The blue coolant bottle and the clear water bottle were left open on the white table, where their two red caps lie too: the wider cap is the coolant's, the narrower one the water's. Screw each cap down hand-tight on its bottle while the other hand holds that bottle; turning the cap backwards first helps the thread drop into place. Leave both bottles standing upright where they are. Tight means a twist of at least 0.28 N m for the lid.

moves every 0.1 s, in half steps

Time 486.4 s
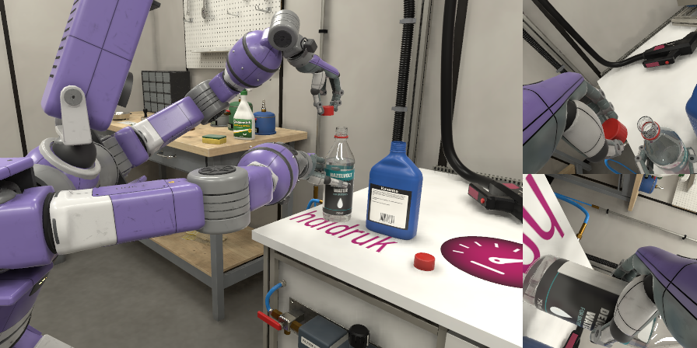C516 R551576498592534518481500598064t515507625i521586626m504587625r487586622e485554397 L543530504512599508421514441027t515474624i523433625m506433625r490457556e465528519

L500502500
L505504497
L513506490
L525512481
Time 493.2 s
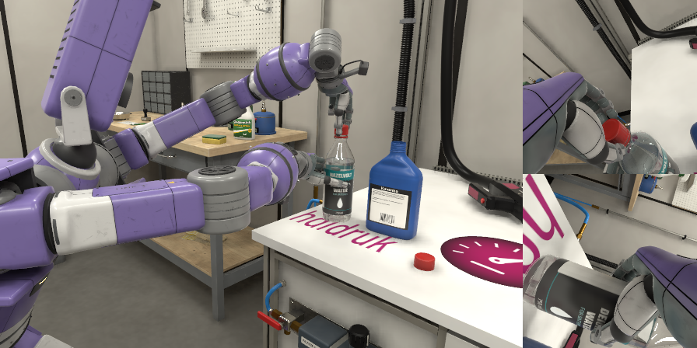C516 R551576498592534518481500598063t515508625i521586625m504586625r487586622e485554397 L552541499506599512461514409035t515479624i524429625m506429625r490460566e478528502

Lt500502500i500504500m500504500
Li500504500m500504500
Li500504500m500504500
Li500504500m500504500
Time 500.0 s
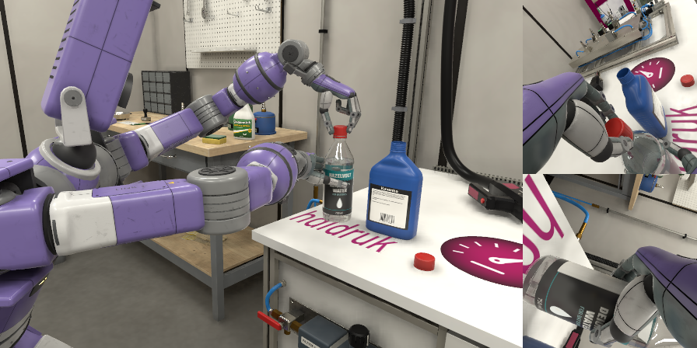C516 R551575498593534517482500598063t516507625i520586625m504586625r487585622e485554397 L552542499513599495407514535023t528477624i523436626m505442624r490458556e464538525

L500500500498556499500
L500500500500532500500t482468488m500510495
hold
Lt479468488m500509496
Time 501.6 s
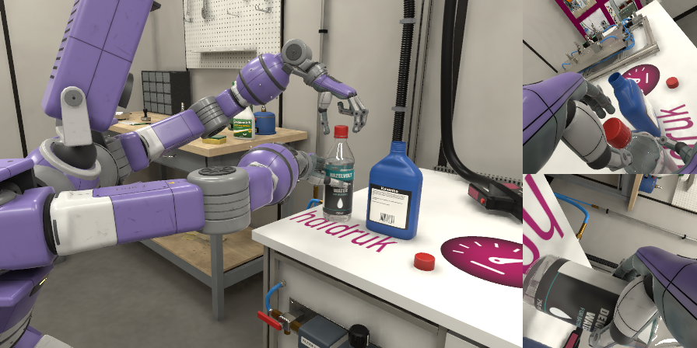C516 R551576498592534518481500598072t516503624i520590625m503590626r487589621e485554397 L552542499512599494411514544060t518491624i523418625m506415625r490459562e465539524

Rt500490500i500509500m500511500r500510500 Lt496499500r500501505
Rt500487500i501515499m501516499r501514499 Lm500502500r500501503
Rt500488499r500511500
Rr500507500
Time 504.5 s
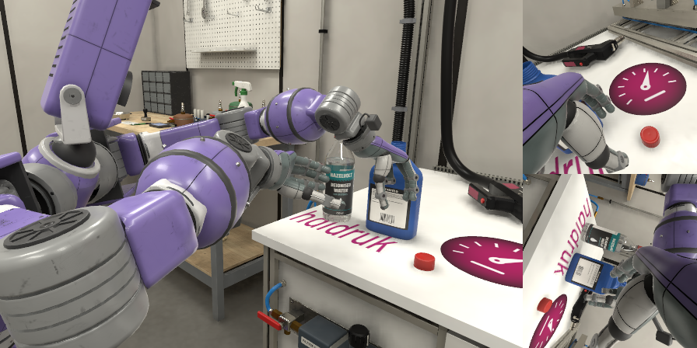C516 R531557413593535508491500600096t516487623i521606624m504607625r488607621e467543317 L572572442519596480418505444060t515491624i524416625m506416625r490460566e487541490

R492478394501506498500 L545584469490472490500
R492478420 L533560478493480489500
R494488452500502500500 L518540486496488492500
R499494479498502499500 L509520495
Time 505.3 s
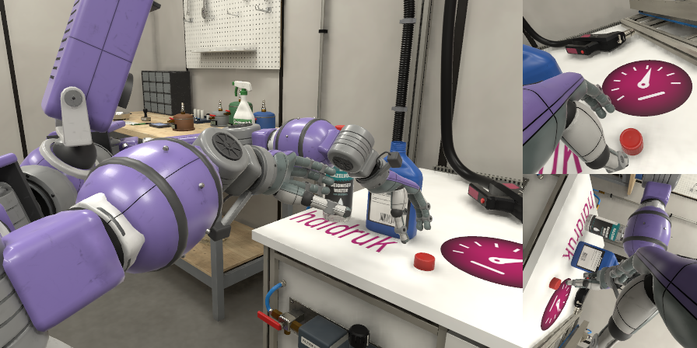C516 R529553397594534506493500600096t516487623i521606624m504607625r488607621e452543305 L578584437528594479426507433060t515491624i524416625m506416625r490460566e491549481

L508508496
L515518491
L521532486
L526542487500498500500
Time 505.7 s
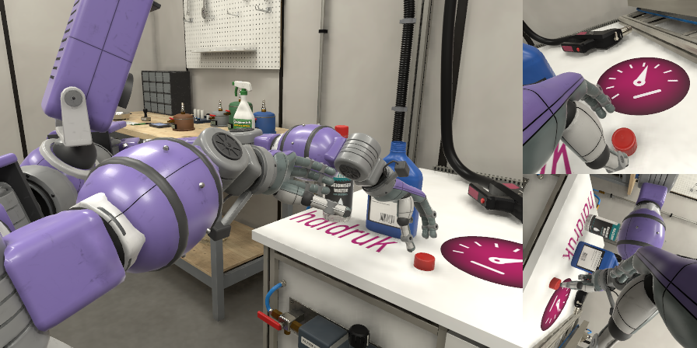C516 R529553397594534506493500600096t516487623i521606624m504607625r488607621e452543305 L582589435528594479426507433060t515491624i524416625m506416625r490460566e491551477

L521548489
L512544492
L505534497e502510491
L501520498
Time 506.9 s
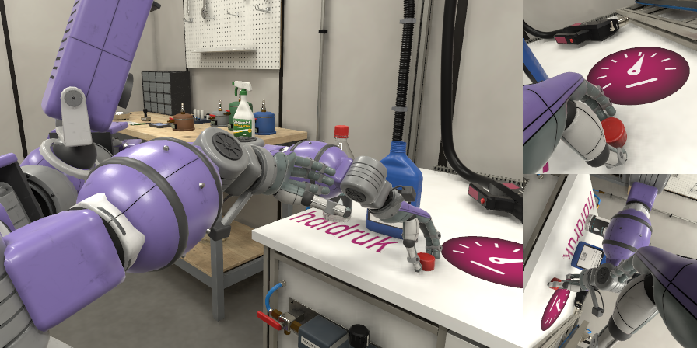C516 R529553397594534506493500600096t516487623i521606624m504607625r488607621e452543305 L584598434528594479427507432047t515484624i524423625m506423625r490460566e492556473

Lt500496500i500505500m500505500
Lt500496500i500504500m500505500
Lt500496500i500504500m500505500
Lt500496500i500504500m500505500
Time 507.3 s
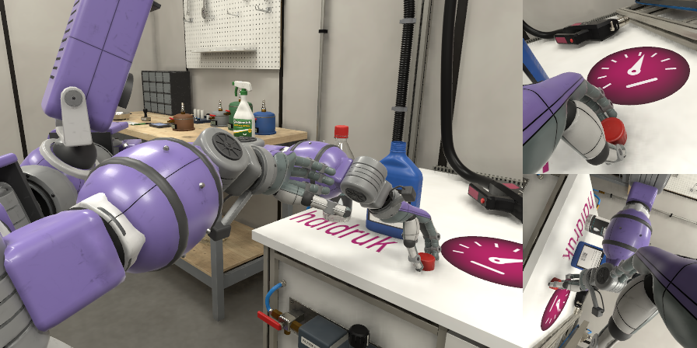C516 R529553397594534506493500600096t516487623i521606624m504607625r488607621e452543305 L584598434528594479427507432037t515480624i524428625m506429625r490460566e492556473

Lt500496500i500504500m500505500
Lt500501500i500504500m500499500
Li500504500m500499500
Lt500495499i500501500m500503499
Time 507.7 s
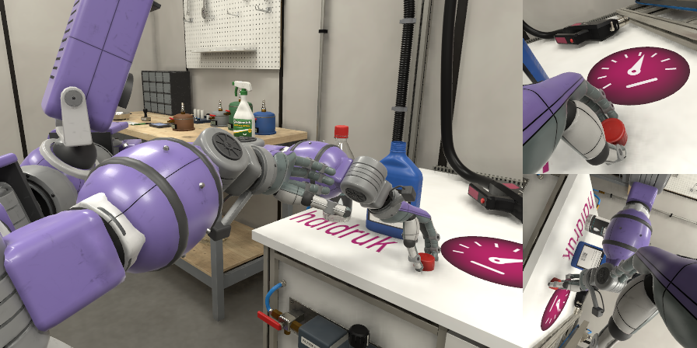C516 R529553397594534506493500600096t516487623i521606624m504607625r488607621e452543305 L584598434528594479427507432036t515482624i524432625m506429626r490460566e492556473

Lt501484497i499504499m500508498r500500498
Lt501482497i499505499m500509498r500500497
Lt501486498m500507498
Lt501485497i499507498m499509497r500500497
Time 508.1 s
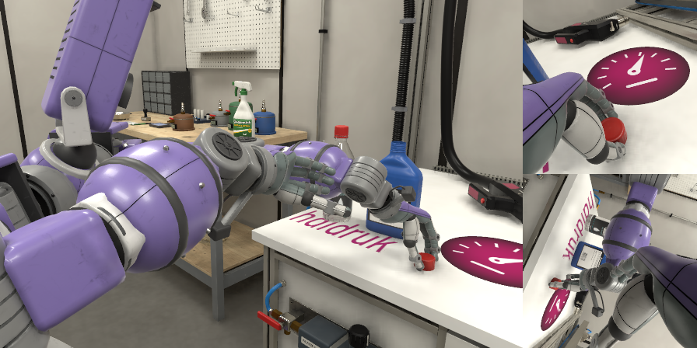C516 R529553397594534506493500600096t516487623i521606624m504607625r488607621e452543305 L584598434528594479427507432033t516478624i523431625m507430626r490460563e492556473

Lt501482496i499508498m499510497r500500497
hold
Lt501481496m500510497r500500497
Lt501480495i499508498
L500494500r500499497
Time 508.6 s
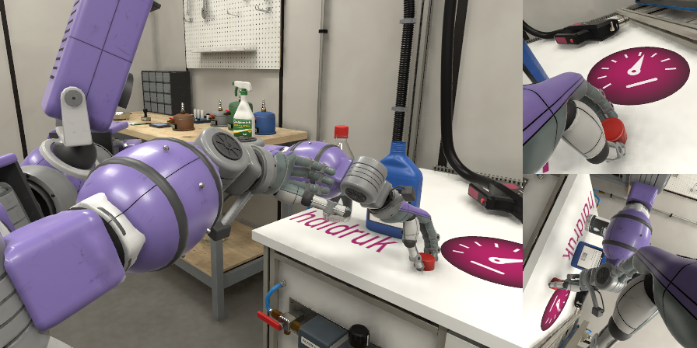C516 R529553397594534506493500600096t516487623i521606624m504607625r488607621e452543305 L584598434528594479427507432032t516478624i523432625m506431625r490460559e492556473

L500482500t501479494i499509497m500511496
R502500507500498500500 L496462502500502500500
R508502519500496500500 L491436505500508503500r500499499
R516504541501490498500 L482416514499514504500t501478494m500512496
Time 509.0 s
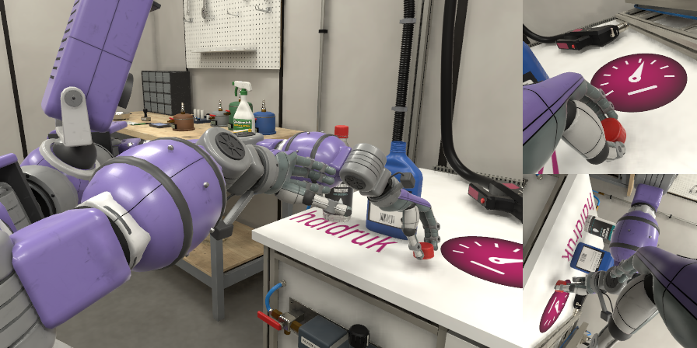C516 R530553399594534508492500600096t516487623i521606624m504607625r488607621e454543307 L583590434527594479425506434031t516477624i523433625m506431625r490459557e492552475

R529506564501486496500 L472404519499518504500t500482496i499507499m500510497r500499499
R535510581501486496500e561496551 L466400524499518504500r499499499e483446550
R541512593502486494500 L462398529502518504500t500479495i499508498m499512496
R543512600502488491500 L456396536503516502500t501477493i499510497m499513495
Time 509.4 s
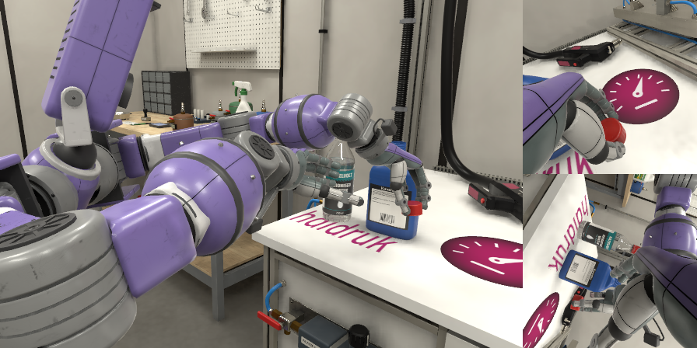C516 R538555416593531518481500598096t516487623i521606624m504607625r488607621e467543317 L576568439522595476417505445031t516478624i524432625m506430626r489457556e489541485

R544512599502492491500 L455404541503514502500t501475493m500514495
R547512601502494491500 L454404548506510499500m500514495
R546512600502496491500 L457410555508506499500t501476493
R544514599503496492500 L463418565507504498500e468462544
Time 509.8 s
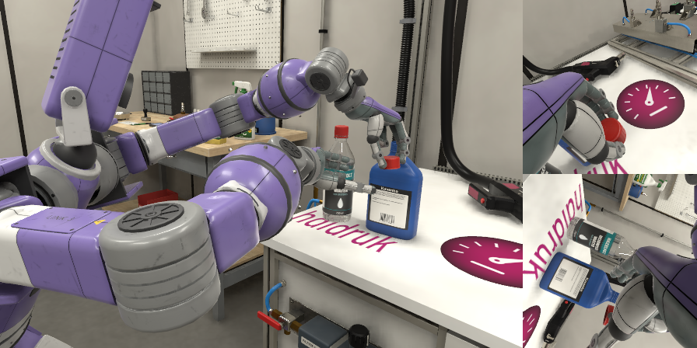C516 R548558438594525523477500597096t516487623i521606624m504607625r488607621e481548335 L566548449520595478413507451031t516477624i524433625m506430625r489457556e483533495

R546514600503496492500 L471426579504502498500t501479494i499508498m500512495e466468547
R545512597502498491500 L484442592502502497500t500482495i499506498m500511496e467480548
R540512591502498491500 L502460601500502497500t500483496m500510496
R533510574502496494500 L519480602496502499500i499506499m500510497
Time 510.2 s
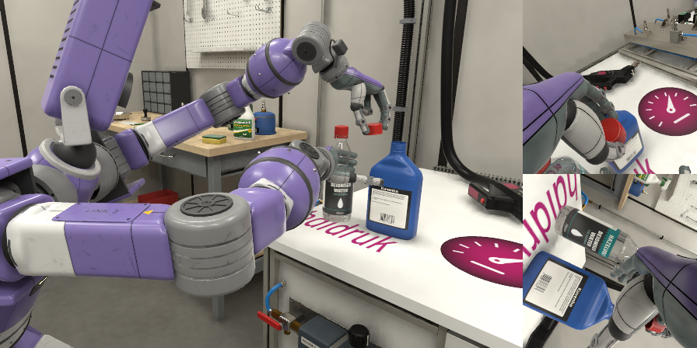C516 R557560459595520525474500597096t516487623i521606624m504607625r488607621e488552356 L563535468522595479412510453031t515478624i524433625m506430625r489457556e476528505

R524506550501496496500 L534498593492502501500
R515502527501498496500 L537508575490502500500
R507500511 L530510552493502499500t500480495i498507498m500512496
L518508529t501478494i498509497m500513495
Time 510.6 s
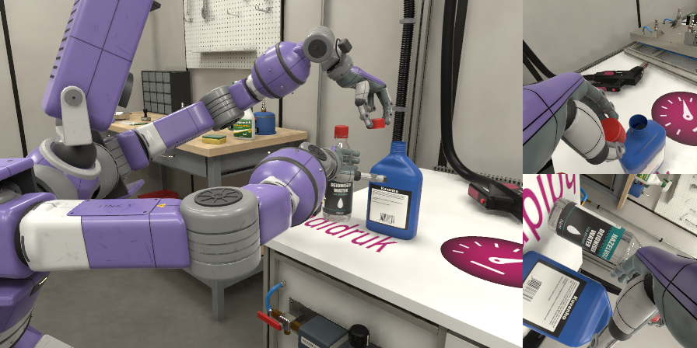C516 R561561466595518527473500596096t516487623i521606624m504607625r488607621e490553364 L570536485521594473411507454031t515478624i524433625m506430625r489457556e476531507

Lt501480495i498508498m500512496
Lt501483496i499506498m500510496
hold
hold
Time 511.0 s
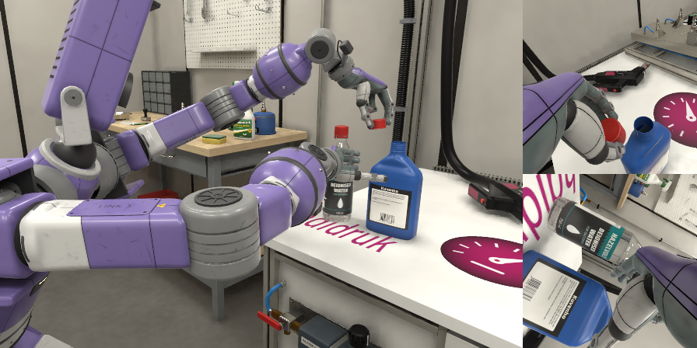C516 R561561466595517527473500596096t516487623i521606624m504607625r488607621e490553364 L571536486521594473411507454032t515478624i524433625m507430625r489457556e476531507

hold
R505500504
R513500510500498500500
R525500520500496500500
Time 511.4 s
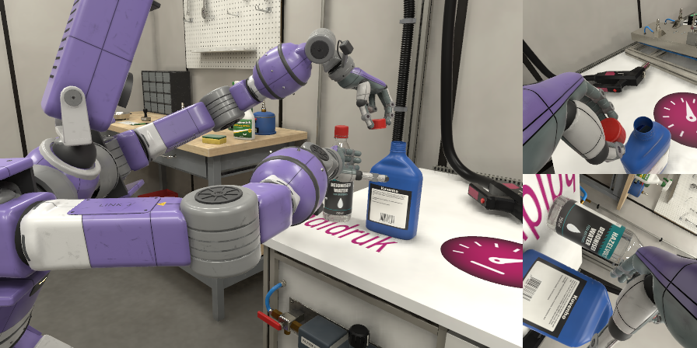C516 R562561467595518527472500596096t516487623i521606624m504607625r488607621e490552365 L571536486521594473411507454032t515478624i524433625m507430625r489457556e476531507

R533498526500496500500
R535496530
R533496529500504500500
R532500528500510500500
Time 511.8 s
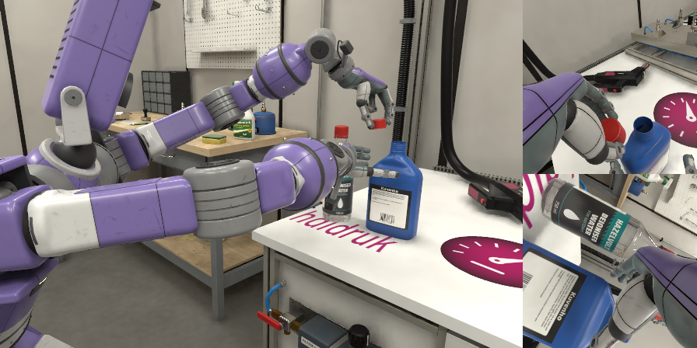C516 R569560473594517528472500596096t516487623i521606624m504607625r488607621e489545376 L571536486521594473411507454032t515478624i524433625m507430625r489457556e476531507

R527506524500514500500
R524512521500518500500
R520518516500522500500
R517524511500526500500
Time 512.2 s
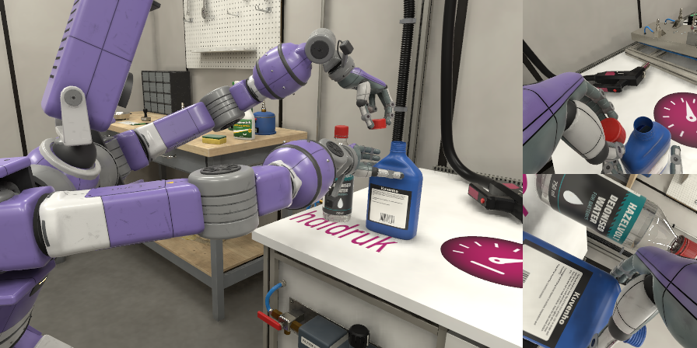C516 R575563477597518516484500599096t516487623i521606624m504607625r488607621e488552386 L571536486521594473411507454032t515478624i524433625m507430625r489457556e476531507

R515526507500526500500
R512528504500526500500e489530540 L500500500498502499500
R508528503500524500500e489520537
R503520502500520497500e490514528
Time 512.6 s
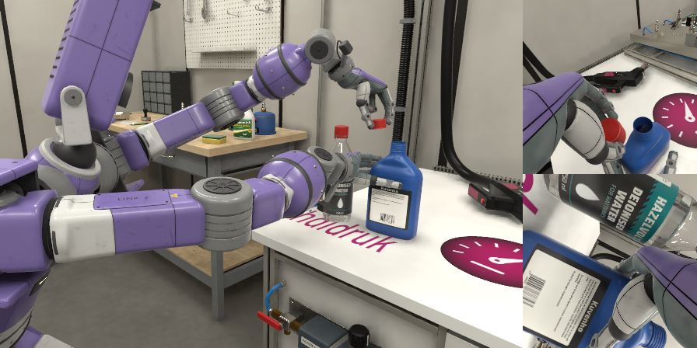C516 R577569478598519497503500600096t516487623i521606624m504607625r488607621e486559395 L571536486522594473411507455032t515478624i524433625m507430625r489457556e476531508

R502512501500512497500
R502508501500506500500
hold
hold
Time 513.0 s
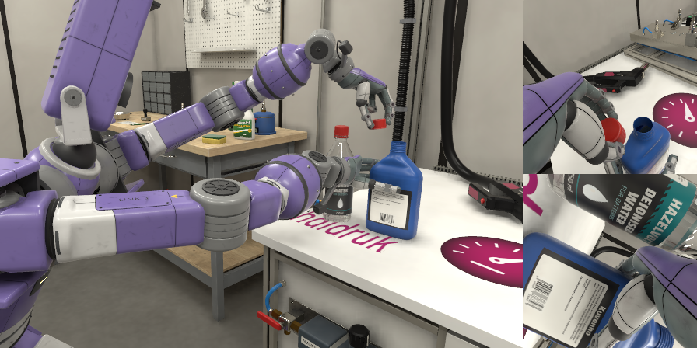C516 R578570478598518491509500600096t516487623i521606624m504607625r488607621e485560398 L571536486522594472411507455032t515478624i524433625m507430625r489457556e476531508

Rt499503501i500498501m500497500r500497500
Rt499505501i500495501m500494500r500494500
hold
Rt500505501i500494500m500494500r500494500
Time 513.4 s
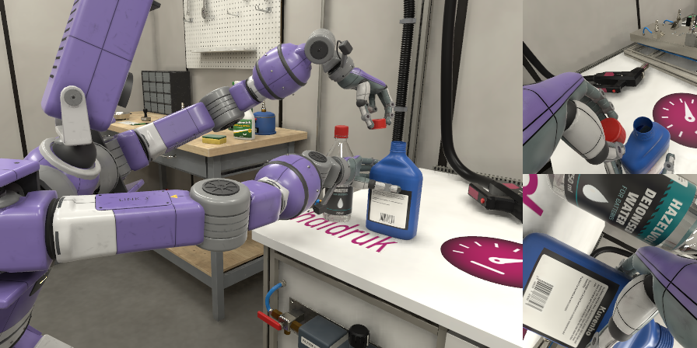C516 R578571478598518491509500600094t515492624i521601625m504601625r488601621e485560398 L571536486522594472411507455032t515478624i524433625m507430625r489457556e476531508

Rt500507500i500495500m500494500r500494500
Ri500495500m500494500r500494500
Rt500505500i500494500m500494500r500494500
Rt500506500i500495500m500495500r500494500
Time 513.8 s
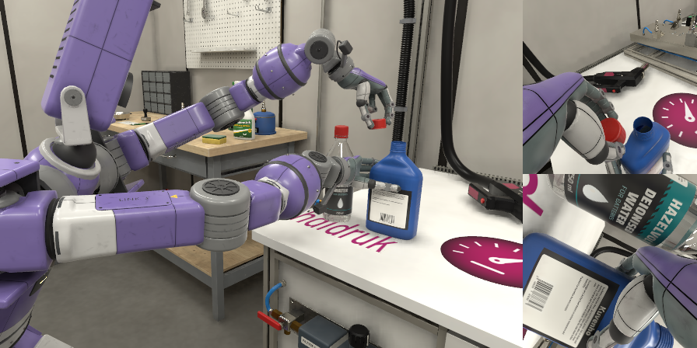C516 R578570478598518492509500600079t515499624i521593625m504594625r488593621e485560398 L571536486522594472411507455032t515478624i524433625m507430625r489457556e476531508

Rt500506500i500495500m500495500r500494500
Rt500506500i500494500m500495500r500494500
Rt500500501i500494500m500495500r500494500
Rt500499500i500500501m500495500r500495500 Lt502483496i499506499
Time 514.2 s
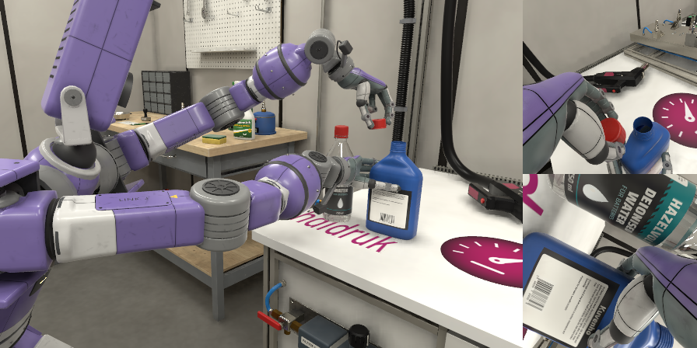C516 R578570478598518491509500600072t515500624i521587625m504588625r488586621e485560398 L571536486522594472411507455032t515478624i524433625m507430625r489457556e476531508

Ri500502500m500495500r500495500
Rm500495500r500495500
Ri500502499m500495500r500495500
Ri500501500m500495500r500500501
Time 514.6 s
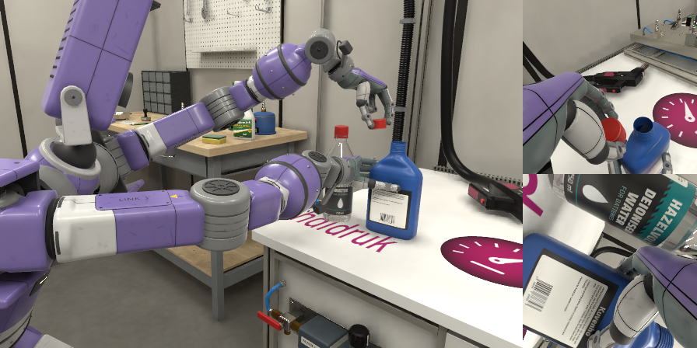C516 R578570478598518492509500600072t515500624i521591625m504583625r488582621e485560398 L571536486522594472411507455032t516478624i524432625m507430625r489457556e476531508

Rt500512501i500494501m500499500r500499500
Rt501523500i500488500m500497499r500498500
Rt501531499i499484500m500494499r500496499
Rt501528498i499488499m500492498
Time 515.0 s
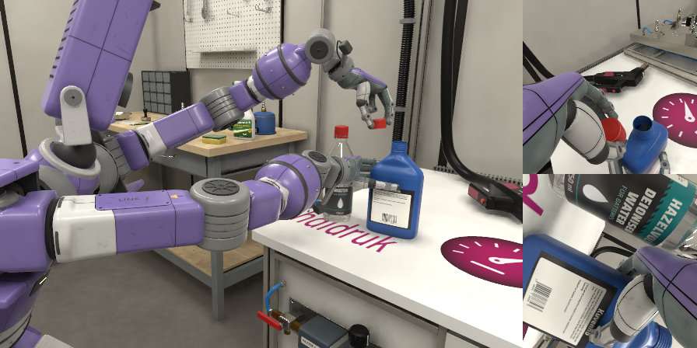C516 R578570478598518491509500600061t515507625i521584625m504583625r487582622e485560398 L571536486522594472411507455032t516478624i524432625m507430625r489457556e476531508

Rt501526497i499487499m500488498r500494499
hold
hold
Rt501527497m500490499
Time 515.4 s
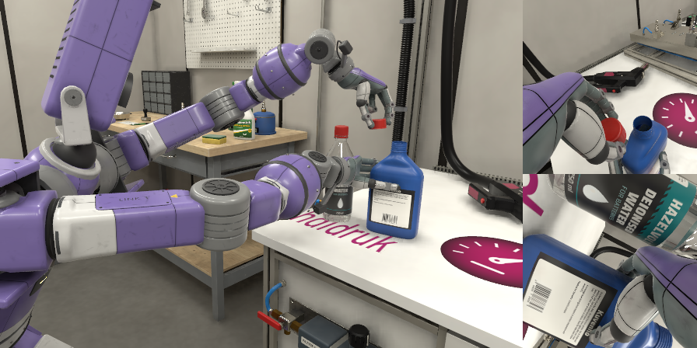C516 R578571478598518491509500600060t515506625i521582625m504581625r487580621e485560398 L571536486522594472411507455032t516478624i524432625m507430625r489457556e476531508

hold
hold
L509502492503500502500
L519504482506500505500
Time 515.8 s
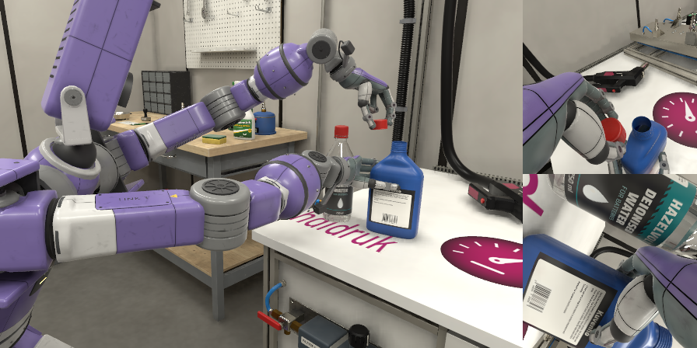C516 R578571478598518491509500600059t515507625i521582625m504580625r487580621e485560398 L572536485520594474411507455032t516478624i524432625m507430625r489457556e477531506

L532508466511500506500
L541514458515500507500t499483496
L541520458515500507500t500482496i499507498m499511497
L533520468511498506500t500479495i499508498m499512496
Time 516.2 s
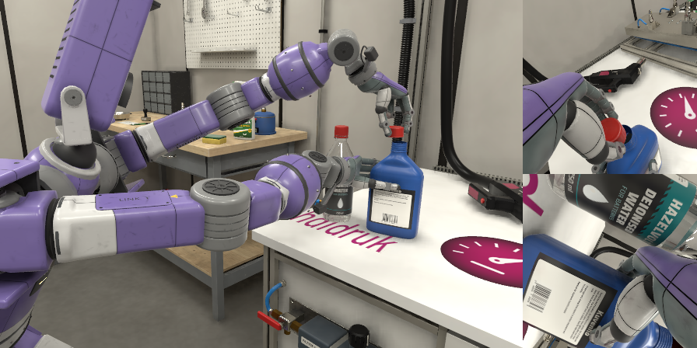C516 R578571478598518491509500600059t515507625i521582625m504580625r487580621e485560398 L579540477515597483411506456031t516478624i524433625m506430625r489457556e483528490

L519518482506498502500t501477494i499510498m499513496
L509512492503498500500t501476493i499510497m500514495
L502508501503492500500t500479495i499508498m500513496
L500506500500484500500t500484496i499506498m500511496
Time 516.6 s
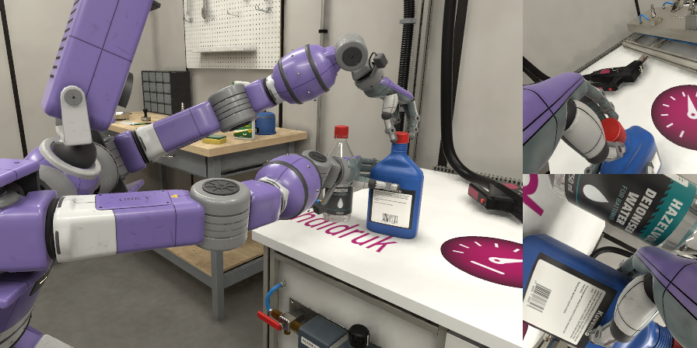C516 R578571478598518491509500600059t515507625i520582625m504580625r487580621e485560398 L581542476515598486413506452031t516477624i524433625m506430625r489457556e485528484

L500504500500480500500
L498504499500478500500t500482495
L500502497500478500500t500483496
L501500498500480500500
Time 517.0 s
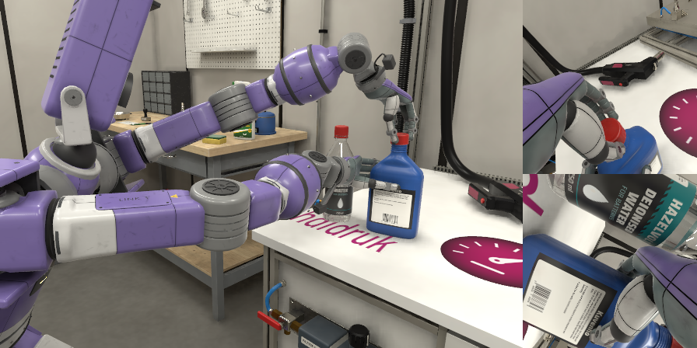C516 R578571478598518491509500600059t515507625i520582625m504580625r487580621e485560398 L581543476517598488422506438031t515478624i524433625m506430625r489457556e485528481

L501500498500480500500
L503500500500480500500
L500502500502480501500
L498504499503482500500
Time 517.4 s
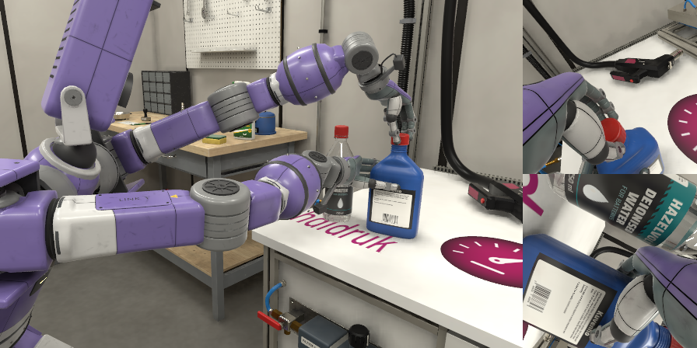C516 R578571478598518491509500600059t515507625i520582625m504580625r487580621e485560398 L581543476519598491432506427031t515478624i524433625m506430625r489457556e486527473

L497504500501488498500
hold
hold
L501500498
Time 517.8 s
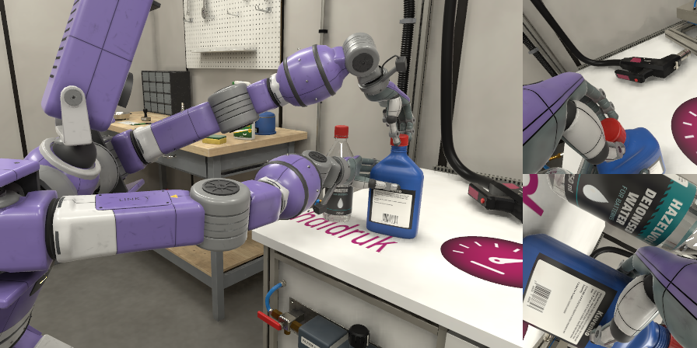C516 R578571478598518491509500600059t515507625i520582625m504580625r487580621e485560398 L581544476519598492434507425031t515478624i524433625m506430625r489457556e486527473

hold
hold
Rt501530495i500488499m500490497r501495500 L500504500500492500500t500480495i498507498m500512496
Rt501533494i500486499m500489497 L500510500499486502500t500478494i498508498m500513495
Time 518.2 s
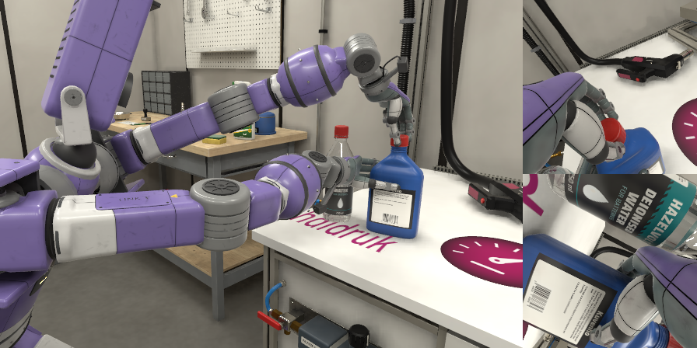C516 R578571478598518491509500600058t515508625i521582625m504580625r487580621e485560398 L581544476520598492437506423031t515478624i524433625m506430625r489457556e486527471

Rt501536493i500483498m500486497 L500510500500488500500t501477494
Rt501536493r500494500 L498506499500490500500i499509498
L499506502
L500504497502502501500
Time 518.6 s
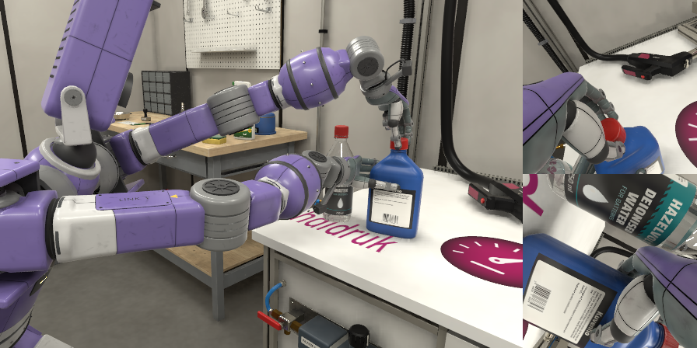C516 R578570478598518492509500600057t515508625i521581625m504579625r487579622e485560398 L581546475520598493441506419031t516477624i524433625m506430625r489457556e487528466

L500504500502520501500
L500500503500542500500t500476493i498510497m500514495e489506604
L499500504498570499500t500473491i498511496m500516494
L499500502500586500500t500470490i498513496m500517493
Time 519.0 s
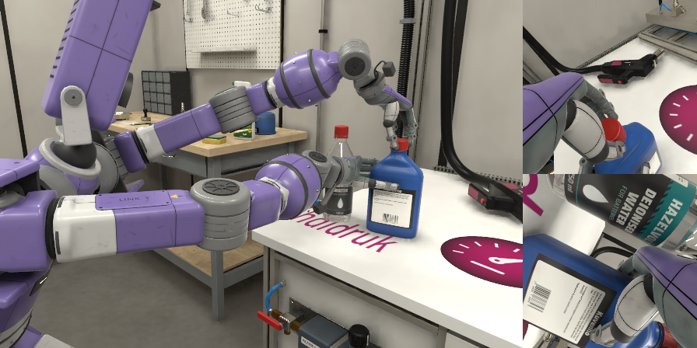C516 R578571478598518492509500600057t515508625i521581625m504579625r487579622e485560398 L581546475516598487416506446030t516477624i523433625m506430625r489457556e485529484

L500500500498576499500t500468489i498514496m500518493
L502498501498558499500t500476493i499511497m500514495
L500498500498532499500t500492498i500504499m500505498
Lt500501500i500499500m500499500
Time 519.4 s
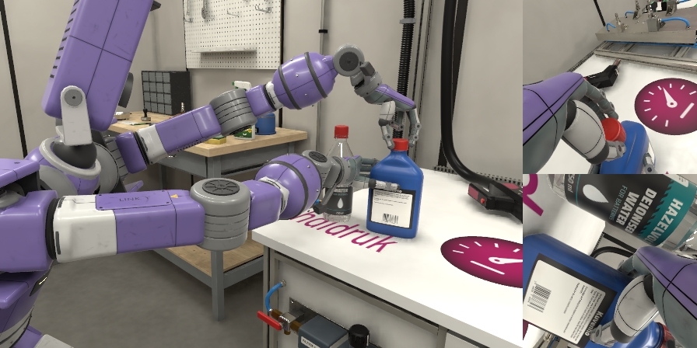C516 R578571478598518491509500600057t515508625i521581625m504579625r487579622e485560398 L581546475510598482402506479032t516478624i524433625m506430625r489457556e485531489

Lt500501500i499498500m500499500
L500500500t500502500i499498500m500498500
Lt500502500i500498500m500498500
Lt500505500i500493500m500495500r500501502
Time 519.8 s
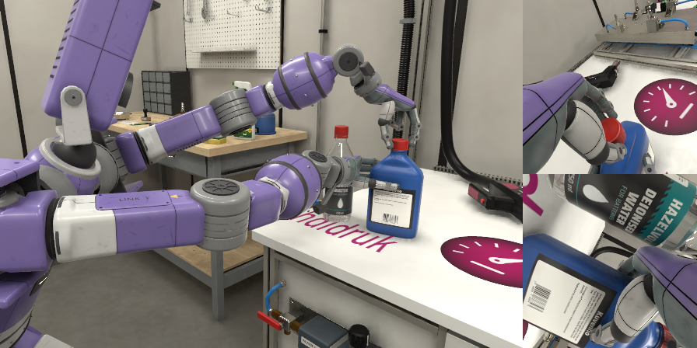C516 R578571478598518491509500600057t515508625i521581625m504579625r487579622e485560398 L581546475510598481402506479037t516480624i523430625m506427625r489457556e485532490

Lt499509500i500488500m500491500r500501505
L500500500i500490500
Lt499505500m501495500r501501505
Lr501501505
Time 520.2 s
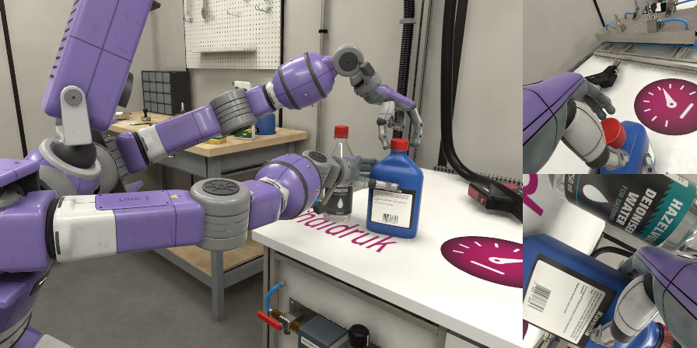C516 R578571478598518491509500600057t515508625i521581625m504579625r487579622e485560398 L581546475510598481402506479055t515488624i523419625m506419625r490459562e485532490

Lr501501505
L499498502498498499500
L496496505492482491500
L494496508486460482500
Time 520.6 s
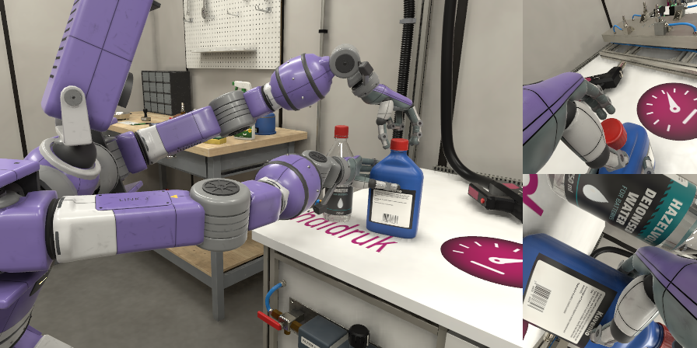C516 R578571478598518491509500600057t515508625i521581625m504579625r487579622e485560398 L581546476517596479405510469055t515489624i523419625m507419625r490459566e484533493

L492500504501434480500
L495502493517418485500e504480472
L500498487522426492500
L501496493520442498500t500497500i500503500m500503500
